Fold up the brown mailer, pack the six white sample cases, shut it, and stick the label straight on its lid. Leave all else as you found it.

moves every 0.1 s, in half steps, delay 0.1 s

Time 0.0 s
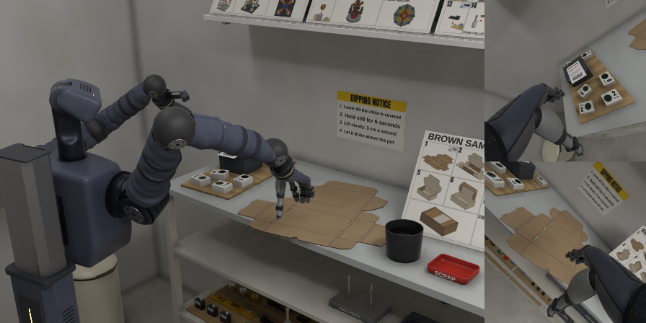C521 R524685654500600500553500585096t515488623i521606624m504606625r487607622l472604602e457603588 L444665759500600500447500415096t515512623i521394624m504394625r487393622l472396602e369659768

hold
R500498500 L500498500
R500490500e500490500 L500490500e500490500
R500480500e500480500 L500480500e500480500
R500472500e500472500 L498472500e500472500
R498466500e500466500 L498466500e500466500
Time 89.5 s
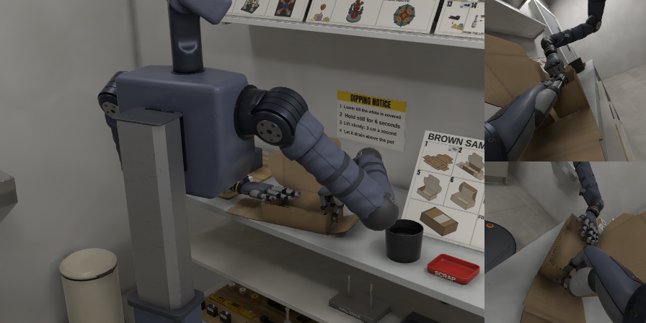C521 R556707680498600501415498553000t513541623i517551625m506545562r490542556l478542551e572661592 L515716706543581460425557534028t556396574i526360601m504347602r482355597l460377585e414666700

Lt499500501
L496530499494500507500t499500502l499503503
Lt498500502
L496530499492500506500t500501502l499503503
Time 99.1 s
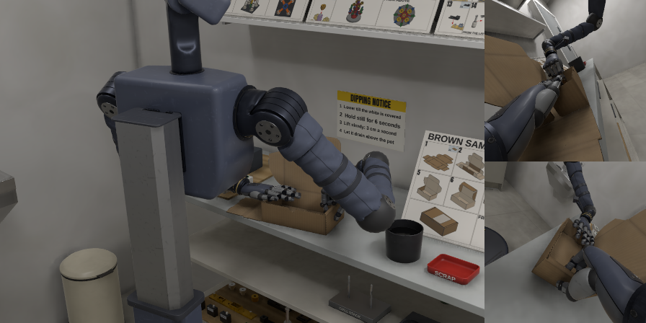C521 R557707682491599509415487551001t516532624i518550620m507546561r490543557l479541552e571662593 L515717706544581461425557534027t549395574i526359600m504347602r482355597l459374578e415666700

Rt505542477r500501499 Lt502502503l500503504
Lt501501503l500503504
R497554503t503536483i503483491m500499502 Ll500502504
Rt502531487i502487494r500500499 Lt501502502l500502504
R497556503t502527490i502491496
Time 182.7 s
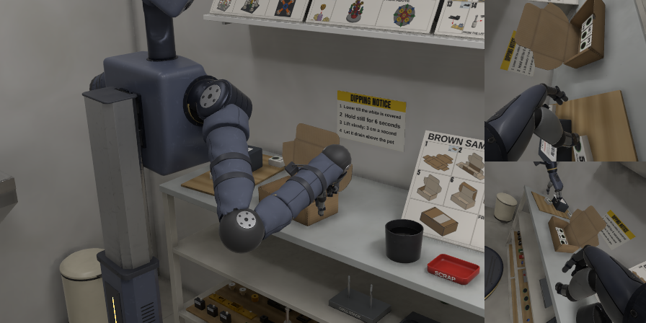C521 R542675632500599514494486599012t516528625i515566625m507544574r490540566l479539560e492648548 L477691763512590542402504519070t515496624i524411625m506411625r490459566l478461559e377622774

L464508533508520502500
hold
hold
L502500499
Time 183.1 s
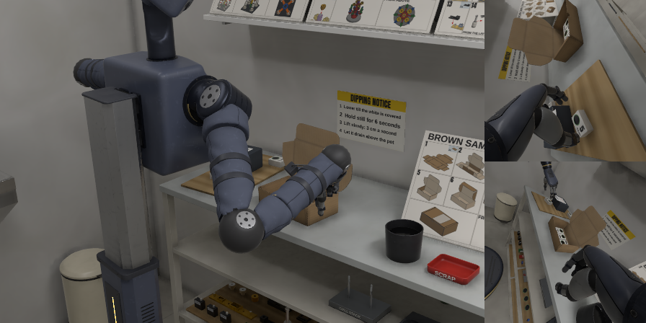C521 R542675632500599514494486599012t516528625i515566625m507544574r490540566l479539560e492648548 L467693772518586547407500536070t515496624i524411625m506411625r490459566l478461559e369610772

hold
L500502500t500502500i500497500m500498500
L505524514
L510546527m500498500
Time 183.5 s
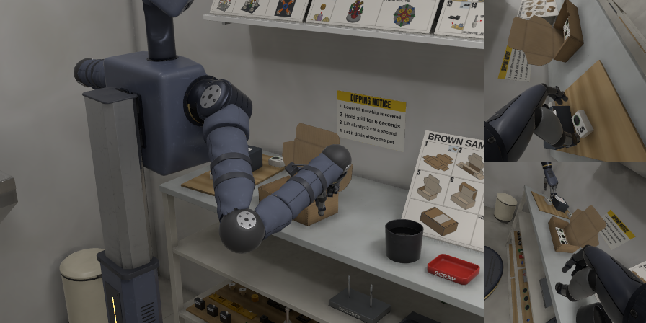C521 R542675632500599514494486599012t516528625i515566625m507544574r490540566l479539560e492648548 L467693772518587547407500536070t515496624i524411625m506411625r490459566l478461559e369611772

L513554532
L512552529
L511546525
L508536520
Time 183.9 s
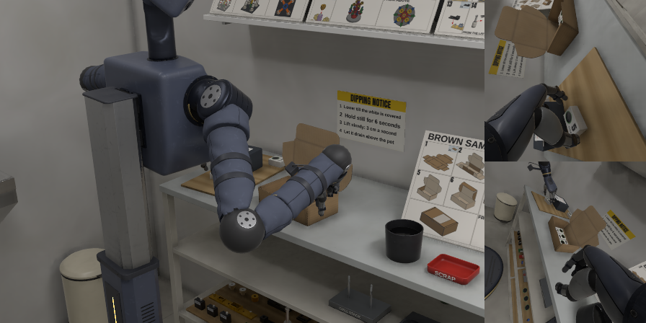C521 R542675632500599514494486599012t516528625i515566625m507544574r490540566l479539560e492648548 L470704778517587547406500535074t515497624i524409625m506409625r490459566l478461559e373618773

L504520511
hold
hold
Lt500497500i500504500m500503500
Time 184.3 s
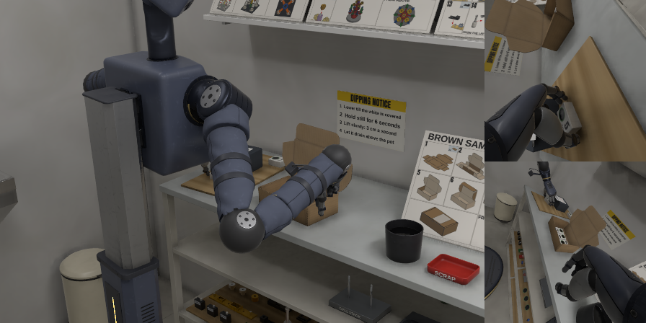C521 R542675632500599514494486599012t516528625i515566625m507544574r490540566l479539560e492648548 L471709781518587547407500536074t515497624i524409625m506409625r490459566l478461559e375622773

Lt500495500i500505500m500505500
Li500505500m500505500
L500502500t500496500i500505500m500505500
Lt500496500i500505500m500505500
Lt500496500i500505500m500505500
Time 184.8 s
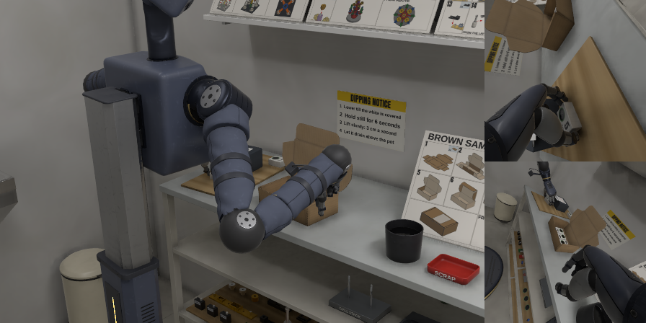C521 R542675632500599514494486599012t516528625i515566625m507544574r490540566l479539560e492648548 L471709781518587547407500536064t515493624i523413625m506414625r490459566l478461559e375622773

Lt500496500i500505500m500505500
Lt500496500i500505500m500505500
Lt500501500i501505500m500499500
L494500488i501505500m500499500
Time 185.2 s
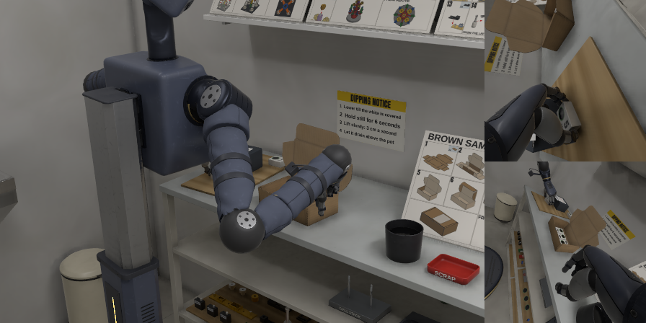C521 R542675632500599514494486599012t516528625i515566625m507544574r490540566l479539560e492648548 L471709781518587547407500535056t515490624i523418625m506419626r490459566l478461559e375622773

L489500477
L487502468t500493500i500501500m500503499
L487502466t501487499i500502500m500506499r500500498l501499498
L487502466t501482499i500504500m500508499r500500497
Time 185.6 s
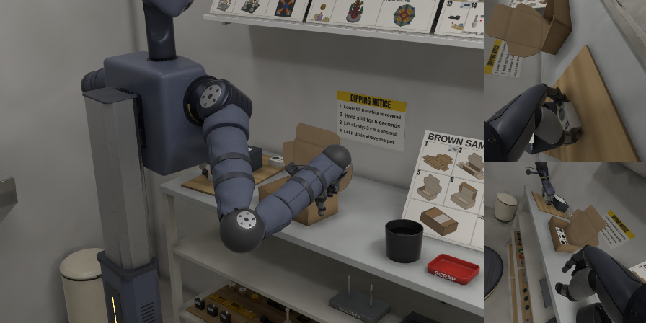C521 R542675632500599514494486599012t516528625i515566625m507544574r490540566l479539560e492648548 L469709776518587547406500535055t515490625i523420625m506420625r490459566l478461559e373622772

L488502471t501485499i500506500l501499497e496496499
L492502482t501485498i500508499m500509498r500500497
Li500509499r500500497l500500498
L499502498l500500498
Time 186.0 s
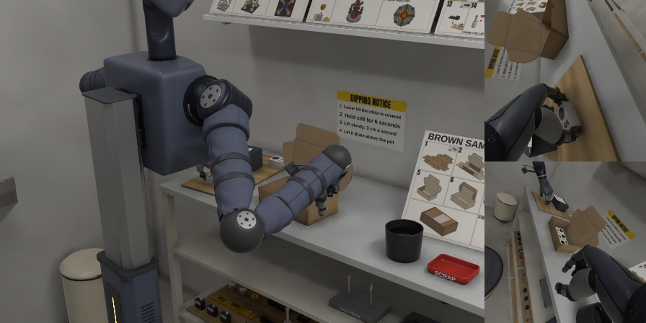C521 R542675632500599514494486599012t516528625i515566625m507544574r490540566l479539560e492648548 L467709771518587547406500535053t516488625i523420625m506420625r490459562l479460556e372621771

Lt500485498i500508499r500500497l500500498
Lt500488499i500506500m500506499
Lt500495500i500502500m500502500r500499500l501500500
Lt500501500i500499500m500499500r500500502l500500501
Lt500502500i500498500m500498500
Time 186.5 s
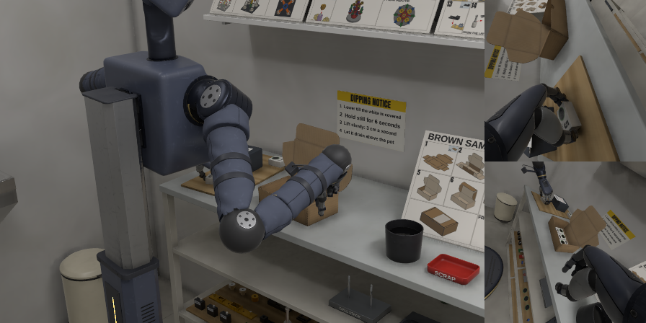C521 R542675632500599514494486599012t516528625i515566625m507544574r490540566l479539560e492648548 L467709770518587547406500535055t515490624i523420625m506419625r490459560l479460554e372621771

Lt500503500i500496500m500497500l500500501
Lt500503500i500495500m500496500
Lt500507500i501490500m500492500r500500502l500500502
L502500500t500505500i501489500
Li502490500r500500502
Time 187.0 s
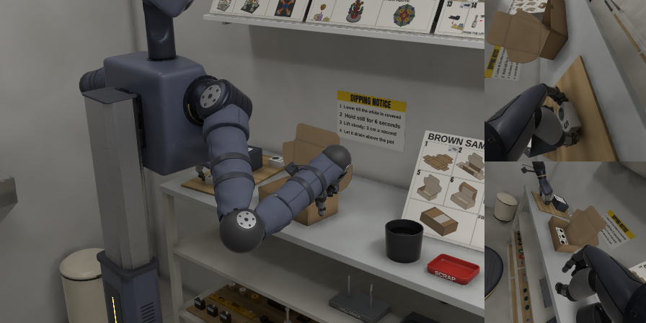C521 R542675632500599514494486599012t516528625i515566625m507544574r490540566l479539560e492648548 L467709770518587547406500535068t515495624i523413625m506413625r490460562l478460556e372621771

Lr500500502l500500502
Lr500500502
L501502502488500506500i501499500r500500502
L503502507477500511500i501501500l501500501
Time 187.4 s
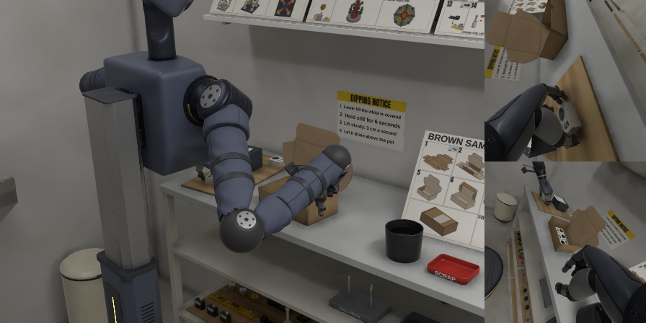C521 R542675632500599514494486599012t516528625i515566625m507544574r490540566l479539560e492648548 L467709770517587546407500535074t515497624i524406625m506410625r490460565l478460558e372621771

L504502511473500512500r500500501
L504502509473500512500i501502500l500501501
L502502509475500511500i501503500l500501501
L502502509475500511500i500504500
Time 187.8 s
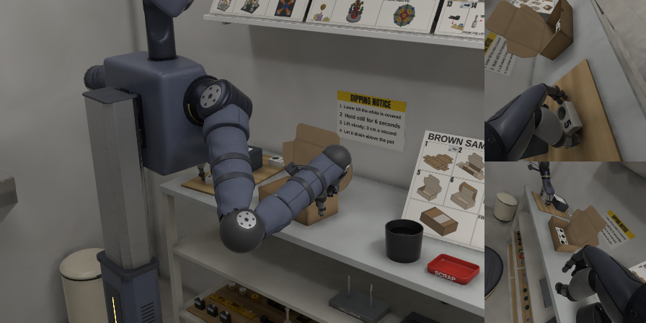C521 R542675632500599514494486599012t516528625i515566625m507544574r490540566l479539560e492648548 L467710771510596527407500536074t515497624i524406625m506410625r490460566l479461559e376617775

L502502509475498511500i500504500
L502502509475498511500i499504500
L502500509473500512500
L503500507477500509500
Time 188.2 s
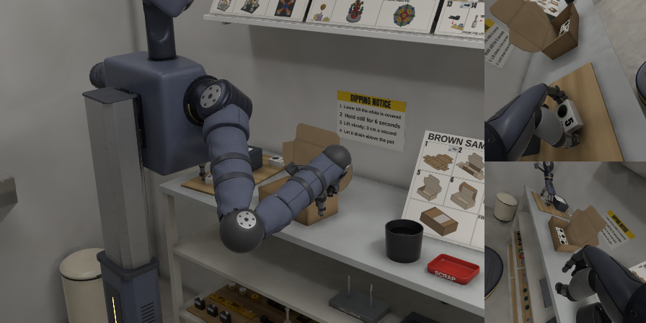C521 R542675632500599514494486599012t516528625i515566625m507544574r490540566l479539560e492648548 L467710773503600508406500535072t515497624i524410625m506410625r490460566l479461560e380615777

L504500501489500504500
Li500499500
Lm500499500
hold
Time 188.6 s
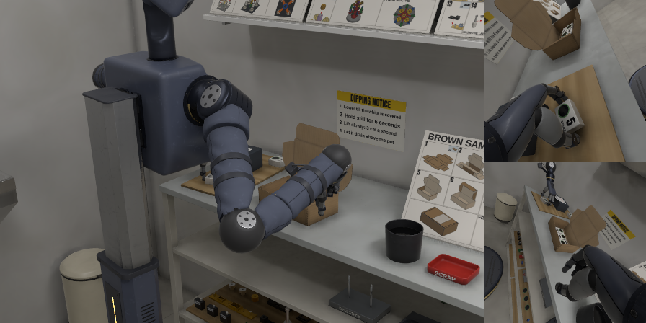C521 R542675632500599514494486599012t516528625i515566625m507544574r490540566l479539560e492648548 L468710773500600500406500535072t515497624i524410625m506410625r490460566l479461560e382616778

Lt500495500i500507500m500505500
hold
Lt500495500i500506500m500505500
Lt500495500i500506500m500505500
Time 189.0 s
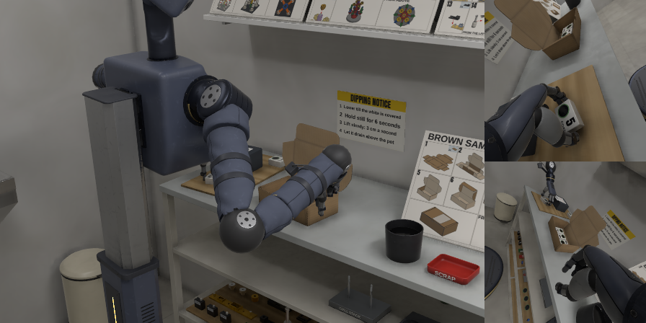C521 R542675632500599514494486599012t516528625i515566625m507544574r490540566l479539560e492648548 L468710773500600500406500535063t515493624i524416625m506414625r490460566l479461560e382616778

Lt500495500i500506500m500505500
Lt500496500m500505500
Lt500501500i500500501m500505500
Li500499500m500505500
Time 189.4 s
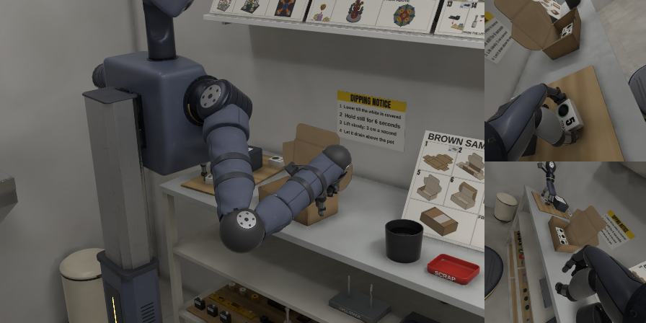C521 R542675632500599514494486599012t516528625i515566625m507544574r490540566l479539560e492648548 L468710773500600500406500535056t515490624i524420625m506419625r490460566l479461560e382616778

L500482500t500496500i500502500m500501500
L500448500t500487499i499505499m500502499r500500498l500500498
L500424500t501481498i499508499m500505498r500500497l501500497
L503416497t501481498i499509499m500508498
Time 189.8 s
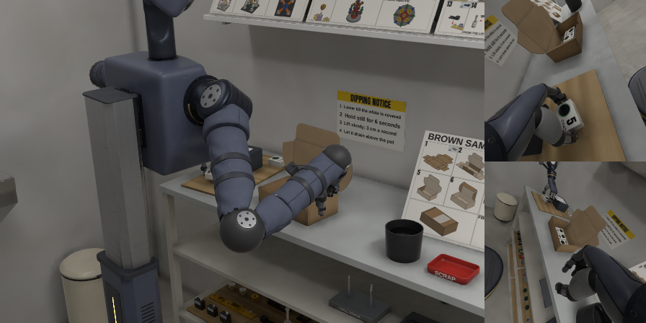C521 R542675632500599514494486599012t516528625i515566625m507544574r490540566l479539560e492648548 L468703773500600500406500535054t515489624i524420625m506420625r490460565l479461559e380614777

L517426481500494500500i499511499m500510498r500500497l501499497
L543448457500482500500t501482498r500500497
L564468437500474502500l500500498e539506517
L572476431498470500500t501481498i499510499r500500497l500500498e553522519
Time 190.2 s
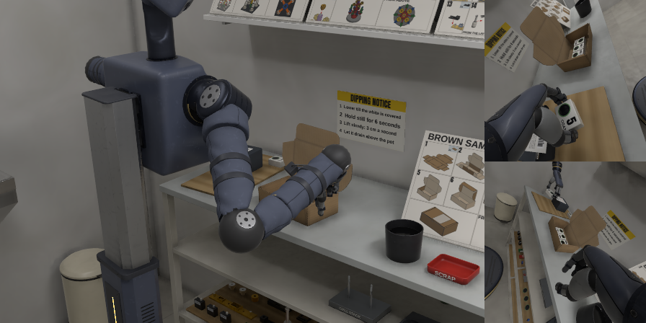C521 R542675632500599514494486599012t516528625i515566625m507544574r490540566l479539560e492648548 L474689767500600501404500526053t515489624i524421625m507421625r491460561l479460555e377610777

L572482429498470500500e560540516
L576486421500466500500r500499497l500499498
L585484417500462498500
L592488415500462498500
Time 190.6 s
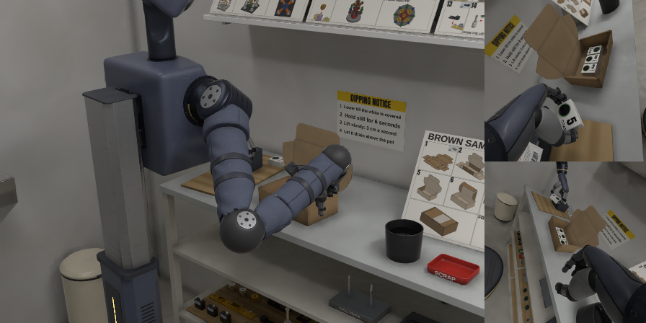C521 R542675632500599514494486599012t516528625i515566625m507544574r490540566l479539560e492648548 L491685750500600500400499503053t515489624i524421625m507421625r491459558l479460553e392618781

L593494411500462500500r499499499l500499499
L593500411500462500500e651570470
L591506410502462500500e653562452
L590510412502462500500r500499499l500499499e649558432
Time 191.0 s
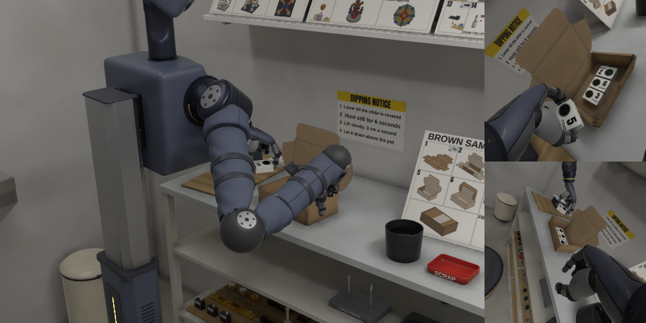C521 R542675632500599514494486599012t516528625i515566625m507544574r490540566l479539560e492648548 L512684731500600500403500474053t515489624i524421625m507421625r490458557l478459552e421634779

L590516412500462500500e639552417
L592520415500462500500e627542405
L591522419502464500500e613530395
L575534433502470499500e582524406
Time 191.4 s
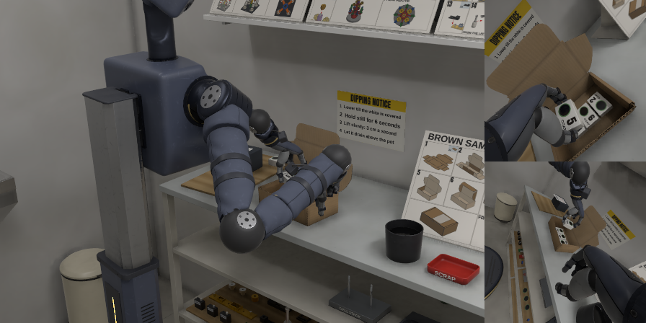C521 R542675632500599514494486599012t516528625i515566625m507544574r490540566l479539560e492648548 L533688712500600499415499447053t515489624i524421625m507421625r490458556l478458551e453645761

L554548453500480498500
L528558478500490500500
L507562496500496500500
L500556502
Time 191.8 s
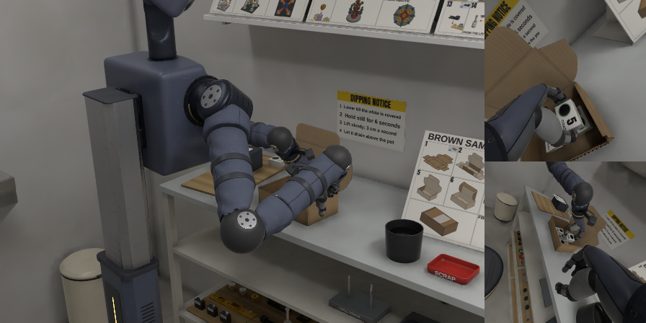C521 R542676631500599514494486599012t516528625i515566625m507544574r490540566l479539560e492648548 L543698704499600500423500436053t515489624i524421625m507421625r490458556l478458551e466650745

L499540504
L500520502
L500508500
L498504500
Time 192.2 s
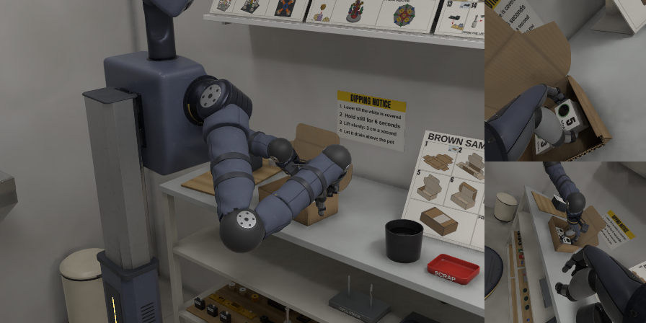C521 R542675632500599514494486599012t516528625i515566625m507544574r490540566l479539560e492648548 L543705704500600500423500436053t515489624i523421625m507421625r490458556l478458551e464653743

hold
hold
Lt501484498i500508499m499507499
Lt500493500i500503500m500503500
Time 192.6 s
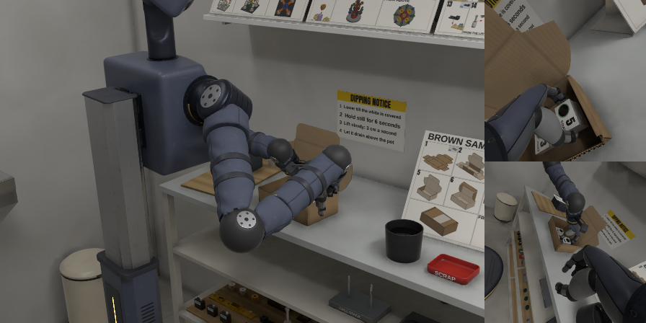C521 R542675632500599514494486599012t516528625i515566625m507544574r490540566l479539560e492648548 L543705704500600500423500436053t515489624i523421625m507421625r490458556l478458551e464654743

Lt500501500i500499500m500499500
Lt500502500i500498500m500498500
Lt500503500i500497500m500497500
Lt500504500i500496500m500496500
Lt500506500i500493500m500493500r500500503l501502502
Lt500503500i500494500r500501504l500501503
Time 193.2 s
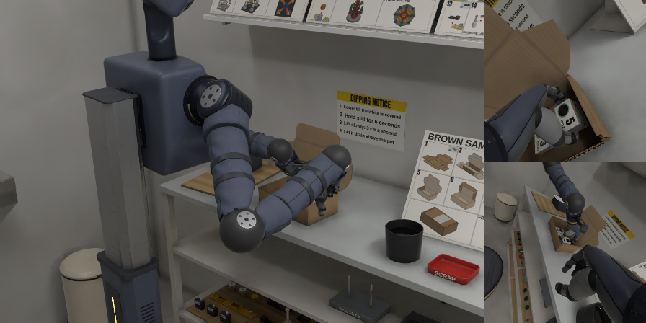C521 R542675632500599514494486599012t516528625i515566625m507544574r490540566l479539560e492648548 L543706704500600500423500436061t515493624i524417625m506417625r490458556l478458551e464654743

Lr500503504l501502505
Lr500501505l500501504
L500496502
L500468502r500500504l500500502e508486510
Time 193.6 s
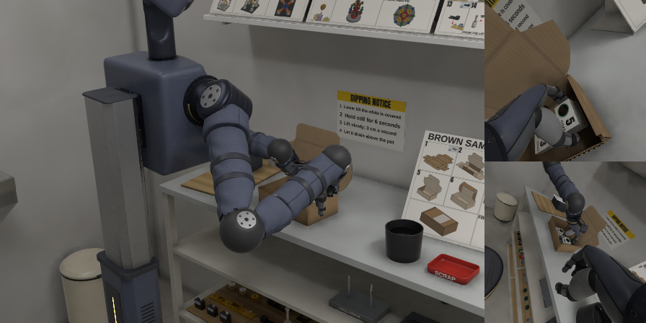C521 R542675632500599514494486599012t516528625i515566625m507544574r490540566l479539560e492648548 L543706704500600500423500436069t515496624i524412625m506412625r490460561l479460556e464654743

L500434502r500500502e514474518
L487420513500496500500r500500502l500500502e505474524
L468424530500490500500e490480535
L446434553500482500500e473484547
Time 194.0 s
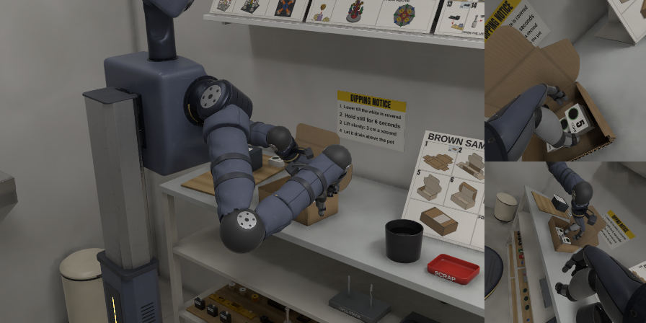C521 R542675632500599514494486599012t516528625i515566625m507544574r490540566l479539560e492648548 L542694705500600500424500435069t515496624i524412625m506412625r490460565l478460558e465649746

L429442576500476500500e454488557
L422448588500474502500l501501501e442488562
L422452595500474502500e434486563
L429456602500474502500e431482560
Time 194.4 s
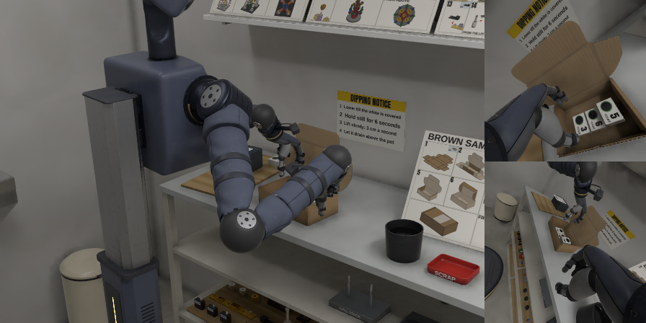C521 R542675632500599514494486599012t516528625i515566625m507544574r490540566l479539560e492648548 L527680720501600500436500424069t515496624i524412625m506412625r490459566l478461559e456646758

L436458608501476502500e427476557
L447462613502478500500e426472554
L456466619500478500500e425468548
L467472624500478502500e431466541
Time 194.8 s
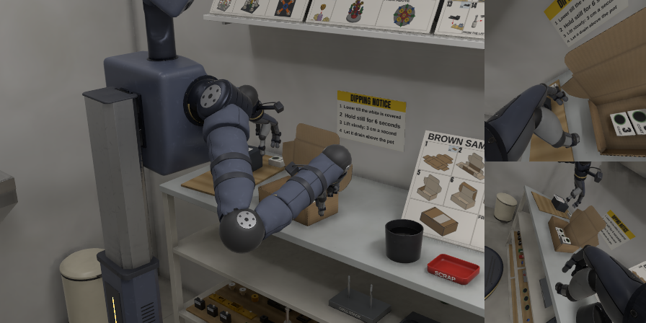C521 R542675632500599514494486599012t516528625i515566625m507544574r490540566l479539560e492648548 L513671743501600500450501413069t515496624i524412625m506412625r490459566l479461560e439641771

L479476626500480502500e439464533
L488484629500482500500
L497492629502482500500
L502502630502480500500
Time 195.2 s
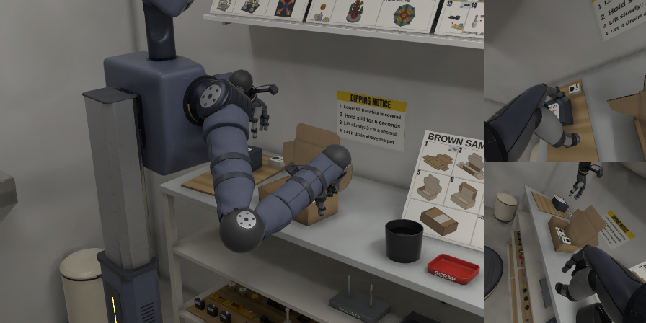C521 R542675632500599514494486599012t516528625i515566625m507544574r490540566l479539560e492648548 L507666771500600499464499407069t515496624i524412625m506412625r490459566l479461560e425634778

L507514629500478498500
L505530627500476498500
L502544622502476500500e504496501
L497558616502476500500
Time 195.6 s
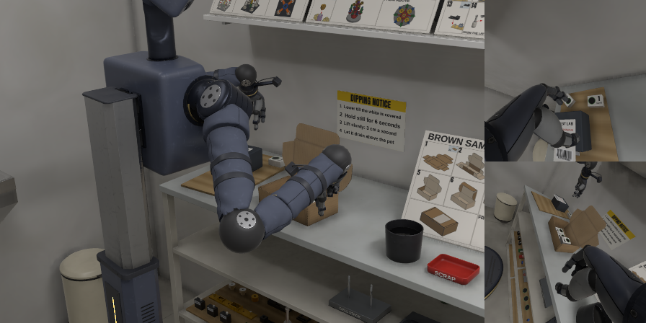C521 R542675632500599514494486599012t516528625i515566625m507544574r490540566l479539560e492648548 L508669799500600499480499402069t515496624i524412625m506412625r490459566l479461560e422632779

L492568611502474499500
L488576604502474499500
L483578599502474499500
L487556565502484500500
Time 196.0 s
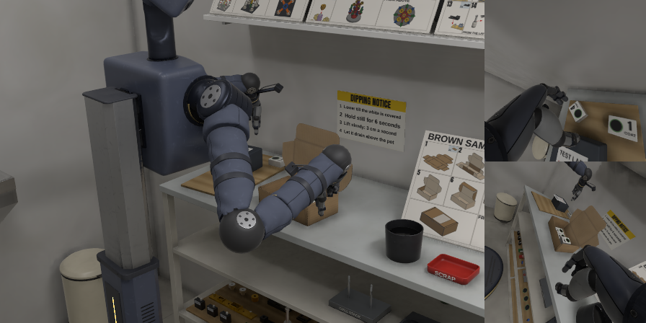C521 R542675632500599514494486599012t516528625i515566625m507544574r490540566l479539560e492648548 L505683825500600499499499400069t515496624i524412625m506412625r490459566l479461560e427633778

L497524522502494500500
hold
hold
hold
